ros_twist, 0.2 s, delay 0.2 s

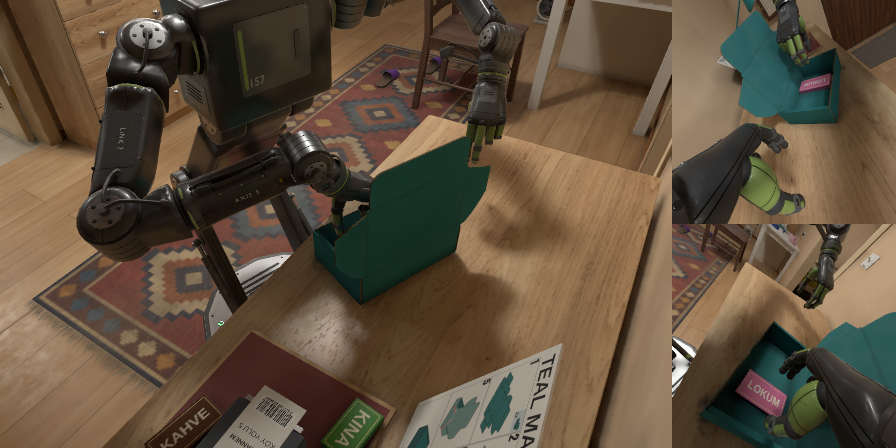R 382 -19 124, 2 0 -100, 8 100 1, 62, tips 15 8 125, 24 85 125, 6 85 125, -10 40 66, -21 40 59. L 370 326 137, 1 -1 -100, -58 82 -1, 69, tips 15 -5 125, 24 -89 126, 7 -89 126, -10 -40 65, -21 -39 59. Base. Camera 919 -485 752, -59 46 -67, 63 78 -3

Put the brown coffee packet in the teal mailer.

right_twist: {linear: {x: -0.049, y: -0.260, z: -0.001}, angular: {x: 0.00, y: -0.02, z: -0.67}}
right_gripper: {position: 0.076}
right_thumb: {thumb_x: 0.000, thumb_y: 0.000, thumb_z: 0.000}
right_index: {index_x: 0.000, index_y: 0.000, index_z: 0.000}
right_middle: {middle_x: 0.000, middle_y: 0.000, middle_z: 0.000}
right_ring: {ring_x: 0.000, ring_y: 0.000, ring_z: 0.000}
right_little: {little_x: 0.000, little_y: 0.000, little_z: 0.000}
left_twist: {linear: {x: 0.000, y: -0.002, z: 0.001}, angular: {x: 0.00, y: 0.00, z: 0.00}}
left_gripper: {position: 0.069}
left_thumb: {thumb_x: 0.000, thumb_y: 0.000, thumb_z: 0.000}
left_index: {index_x: 0.000, index_y: 0.000, index_z: 0.000}
left_middle: {middle_x: 0.000, middle_y: 0.000, middle_z: 0.000}
left_ring: {ring_x: 0.000, ring_y: 0.000, ring_z: 0.000}
left_little: {little_x: 0.000, little_y: 0.000, little_z: 0.000}
cmd_vel: {linear: {x: 0.000, y: 0.000}, angular: {z: 0.00}}
